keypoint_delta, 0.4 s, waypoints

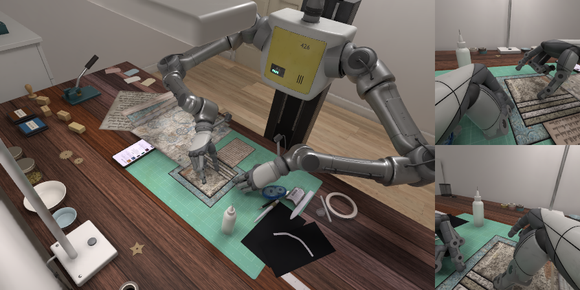R 28 659 569, 35 80 -49, -50 -28 -82, 56, tips 10 1 134, 16 99 135, 7 47 80, -11 44 71. L 118 682 564, -58 75 31, 64 17 75, 0, tips 22 -48 87, 18 -53 135, 6 -47 80, -11 -43 71. Camera 696, 5 68 73, 100 -8 0

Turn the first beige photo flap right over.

R495504495497498494502500502t501502500i500500500m500500501r500500500 L499506499502500501502500501t500499500i498493502m500500500r500500500
